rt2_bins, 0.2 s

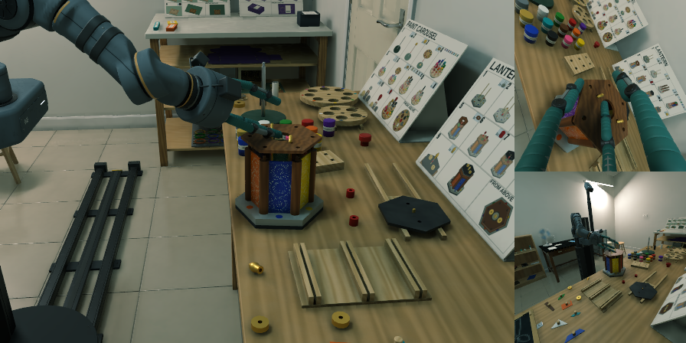R 682 -184 1007, 74 50 -45, 37 25 89, 64. Base. Camera 561 -1157 1360, 9 90 -43, 99 -10 0

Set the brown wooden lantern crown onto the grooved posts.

0 128 128 124 128 128 128 143 128 128 128
